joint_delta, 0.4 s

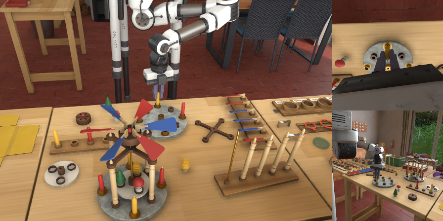R joints -87 101 97 145 89 78 100, 515 77 76, 0 0 -100, -39 92 0, 13. Torso joints 654. Base. Camera 1466 88 703, -80 2 -59, -1 100 5

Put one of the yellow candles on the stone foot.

R500499503500503499499511 B500500500
